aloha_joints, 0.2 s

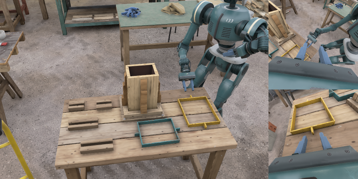R joints 18 10 -43 97 -144 47 -19, 462 87 44, 43 73 -54, 86 -51 0, 42. L joints 65 71 -36 99 -47 89 -51, 413 269 395, 5 -81 -58, -100 -6 0, 40. Torso joints 381. Base. Camera 1531 879 1063, -47 -63 -62, -80 61 -1
[1.133, 1.244, -0.628, 1.723, -0.817, 1.559, -0.885, 0.36, 0.310, 0.173, -0.754, 1.692, -2.511, 0.827, -0.328, 0.39, 0.381, 0.000, 0.000, 0.000]

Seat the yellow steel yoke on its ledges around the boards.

[1.132, 1.245, -0.628, 1.723, -0.816, 1.560, -0.886, 0.36, 0.333, 0.141, -0.769, 1.631, -2.505, 0.805, -0.347, 0.39, 0.381, 0.000, 0.000, 0.000]
